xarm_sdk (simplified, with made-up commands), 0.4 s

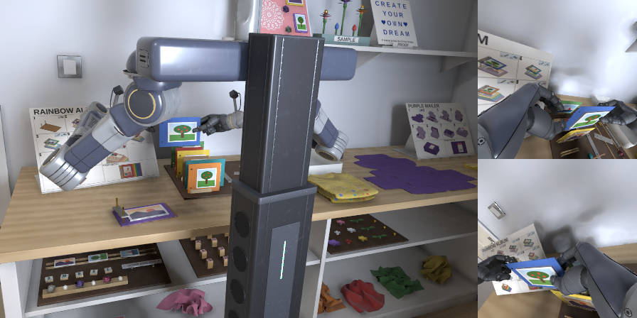R 545 -132 200, 17 89 -42, 98 -19 1, 1, tips 15 39 124, 23 55 125, 7 54 126, -10 42 56, -22 42 51. L 577 32 208, -17 -89 -42, -98 18 1, 17, tips 15 -31 125, 24 -63 126, 6 -63 125, -10 -40 66, -21 -39 60. Base. Camera -763 532 556, 79 -53 -30, -54 -84 6
right.set_servo_cartesian([544.6, -131.7, 199.7, 179.1, -64.9, 80.1])
right.set_gripper_position(5)
right.move_thumb(15.0, 38.9, 123.8)
right.move_index(23.0, 54.6, 125.3)
right.move_middle(6.6, 54.3, 125.6)
right.move_ring(-10.4, 42.2, 56.0)
right.move_little(-22.0, 42.0, 51.2)
left.set_servo_cartesian([576.6, 32.2, 208.4, 178.0, -65.0, -98.6])
left.set_gripper_position(151)
left.move_thumb(14.6, -30.8, 124.7)
left.move_index(23.9, -62.8, 125.7)
left.move_middle(5.9, -62.8, 125.2)
left.move_ring(-9.7, -40.1, 66.3)
left.move_little(-21.1, -38.7, 59.9)
base.move(0.0, 0.0, 0.0)

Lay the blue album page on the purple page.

right.set_servo_cartesian([544.7, -131.7, 200.2, 179.0, -65.0, 80.2])
right.set_gripper_position(0)
right.move_thumb(17.1, 59.0, 115.3)
right.move_index(21.1, 44.6, 121.2)
right.move_middle(5.5, 43.7, 120.4)
right.move_ring(-10.6, 42.5, 55.8)
right.move_little(-21.6, 41.9, 51.1)
left.set_servo_cartesian([567.2, 1.9, 200.6, 176.1, -64.8, -94.7])
left.move_thumb(14.8, -30.7, 124.7)
left.move_ring(-9.8, -40.1, 66.3)
left.move_little(-20.8, -38.6, 60.0)
base.move(-0.1, 0.0, 0.0)
